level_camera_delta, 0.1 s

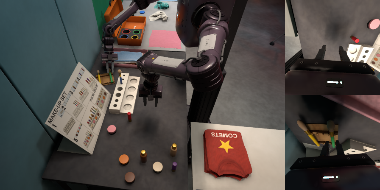R -254 912 1056, 0 81 -59, 95 17 24, 22. L 19 801 662, 0 100 0, -99 0 12, 44. Base. Camera 963, -2 74 67, 100 3 0

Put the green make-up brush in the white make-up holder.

R500502499 L500500500 B500500500
